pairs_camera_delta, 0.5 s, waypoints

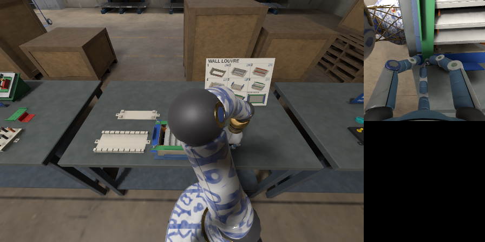R 218 130 681, 0 66 75, 55 -63 55, 21, tips 0 -18 147, 17 11 148, -17 7 147. Base. Head 0 49. Camera 1544, 0 -66 -75

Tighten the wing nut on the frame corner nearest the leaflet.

position x=+2 y=-75 z=+25 rotation rx=+0.0 ry=-1.3 rz=-1.5 grip=-2 thumb thumb_x=+0 thumb_y=+0 thumb_z=+0 index index_x=-3 index_y=+2 index_z=-1 middle middle_x=+2 middle_y=+0 middle_z=-1 | base forward=+0 left=+0 turn_left=+0.0
